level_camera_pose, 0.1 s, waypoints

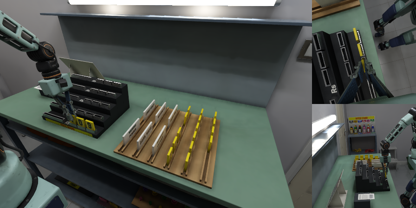R -380 426 575, 16 98 -8, -39 -1 -92, 7. Base. Camera 505, 0 53 85, 100 -1 0
R405607394516598492461499408007 B500500500

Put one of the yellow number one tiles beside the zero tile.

R405607394516598492461499408000
